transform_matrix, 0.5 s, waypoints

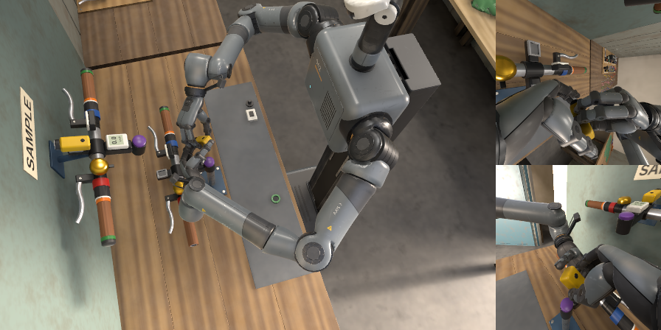R 487 -21 1168, -22 49 -85, 82 56 11, 28, tips 17 25 123, 26 70 125, 6 70 125, -14 42 56. L 493 -15 1157, -63 -76 14, -46 51 73, 96, tips 17 9 123, 29 -104 124, 6 -103 125, -13 -40 64. Base. Camera 521 539 2210, -13 -39 -91, -97 25 3
right matrix: -0.530 0.818 -0.223 0.487 0.667 0.564 0.486 -0.021 0.524 0.109 -0.845 1.168; gripper: 0.028; thumb: 0.017 0.025 0.123; index: 0.026 0.070 0.125; middle: 0.006 0.070 0.125; ring: -0.014 0.042 0.056
left matrix: 0.623 -0.460 -0.633 0.493 -0.396 0.513 -0.762 -0.015 0.674 0.725 0.138 1.157; gripper: 0.096; thumb: 0.017 0.009 0.123; index: 0.029 -0.104 0.124; middle: 0.006 -0.103 0.125; ring: -0.013 -0.040 0.064
base: 0.000 0.000 0.000

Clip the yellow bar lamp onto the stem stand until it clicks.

right matrix: -0.547 0.809 -0.215 0.489 0.665 0.576 0.476 -0.030 0.509 0.117 -0.853 1.170; gripper: 0.014; thumb: 0.020 0.050 0.116; index: 0.025 0.057 0.121; middle: 0.006 0.056 0.120; ring: -0.013 0.042 0.056
left matrix: 0.623 -0.459 -0.633 0.496 -0.396 0.512 -0.762 -0.011 0.674 0.725 0.138 1.156; gripper: 0.095; thumb: 0.017 0.010 0.123; index: 0.028 -0.103 0.125; middle: 0.006 -0.104 0.125; ring: -0.013 -0.040 0.067
